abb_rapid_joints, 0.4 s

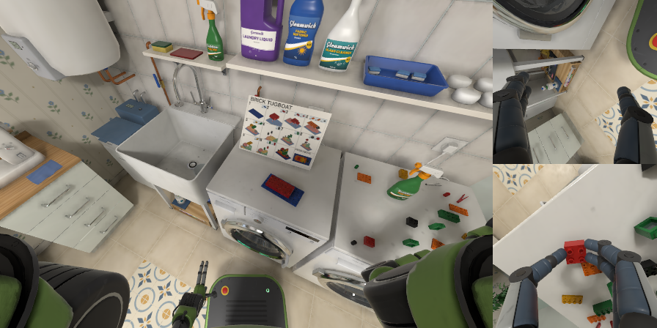R joints 71 24 93 -38 -99 -122, 188 -748 910, 0 0 -100, 78 62 0, 25, tips 0 -20 143, 12 22 146, -12 22 146. L joints -7 -34 73 -2 -33 8, 202 219 512, 72 0 -69, -69 0 -72, 126, tips 0 75 145, 12 -74 147, -12 -74 147. Torso joints 595. Base. Head 0 52. Camera 106 -2 1595, 62 0 -78, 0 -100 0
T_ROB_R: MoveAbsJ [71.4,24.1,93.3,-37.5,-99.2,-122.2], vmax, fine, tool0;
T_ROB_R: g_MoveTo 25.3;
T_ROB_R: Set_thumb [0.0,-20.4,143.4];
T_ROB_R: Set_index [11.5,22.0,145.9];
T_ROB_R: Set_middle [-11.5,22.0,145.8];
T_ROB_L: MoveAbsJ [-6.9,-34.0,73.5,-1.5,-33.5,8.1], vmax, fine, tool0;
T_ROB_L: g_MoveTo 126.1;
T_ROB_L: Set_thumb [0.0,75.1,145.5];
T_ROB_L: Set_index [11.5,-74.1,146.5];
T_ROB_L: Set_middle [-11.5,-74.1,146.5];
Set_torso [595.5];
Set_base [0.0,0.0,0.0];
Set_head [0.1,51.5];

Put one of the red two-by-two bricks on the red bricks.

T_ROB_R: MoveAbsJ [71.4,24.7,94.1,-37.7,-100.4,-123.2], vmax, fine, tool0;
T_ROB_R: g_MoveTo 10.4;
T_ROB_R: Set_thumb [0.0,3.0,133.5];
T_ROB_R: Set_index [11.5,0.8,138.4];
T_ROB_R: Set_middle [-11.5,0.1,137.8];
